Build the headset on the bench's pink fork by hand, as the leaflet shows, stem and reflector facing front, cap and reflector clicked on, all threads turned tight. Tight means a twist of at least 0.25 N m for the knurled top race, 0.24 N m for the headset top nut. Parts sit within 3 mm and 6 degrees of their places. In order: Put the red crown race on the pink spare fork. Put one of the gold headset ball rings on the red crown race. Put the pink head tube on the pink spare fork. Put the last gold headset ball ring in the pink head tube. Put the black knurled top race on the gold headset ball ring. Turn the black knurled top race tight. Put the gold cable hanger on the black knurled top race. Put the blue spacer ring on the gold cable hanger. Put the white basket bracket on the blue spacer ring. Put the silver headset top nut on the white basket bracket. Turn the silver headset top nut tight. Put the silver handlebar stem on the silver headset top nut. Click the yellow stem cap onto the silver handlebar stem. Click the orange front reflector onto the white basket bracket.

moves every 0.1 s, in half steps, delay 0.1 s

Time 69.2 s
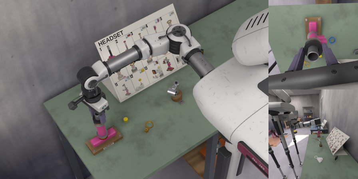C548 R435811491501600500437500577045e515749530

R500502500501608501500
R500502500500608500500
R500502500500608500500
R500502500500610500500
R500502500500610500500
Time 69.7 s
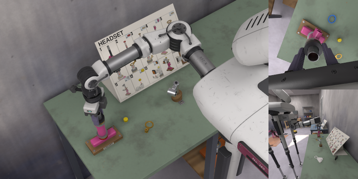C548 R435811491501600500533500594045e516745529

R500502500500608500500
R500502500500608500500
R500502500500610500500
R500502500500610500500
R500500500500608500500
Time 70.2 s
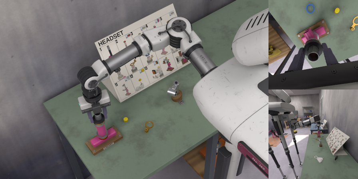C548 R435811491500600500598500520045e516739528

R500500500500608500500e500482494
R500500500500602500510
R500500500500564500500
R500500500500522500500
hold
